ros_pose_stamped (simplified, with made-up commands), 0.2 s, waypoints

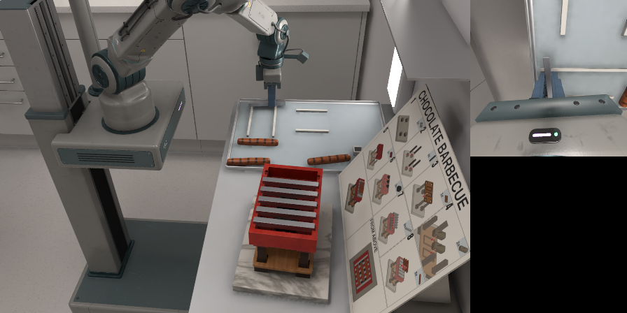R 458 113 905, 0 0 -100, 9 -100 0, 11. Base. Camera 521 -1031 1637, -12 76 -63, 99 12 -5
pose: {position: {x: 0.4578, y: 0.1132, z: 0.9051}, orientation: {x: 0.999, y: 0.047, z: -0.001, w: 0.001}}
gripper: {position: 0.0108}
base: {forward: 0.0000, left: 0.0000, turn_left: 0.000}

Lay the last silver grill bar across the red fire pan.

pose: {position: {x: 0.4582, y: 0.1091, z: 0.9170}, orientation: {x: 0.999, y: 0.047, z: -0.001, w: 0.000}}
gripper: {position: 0.0000}
base: {forward: 0.0000, left: -0.0001, turn_left: 0.000}
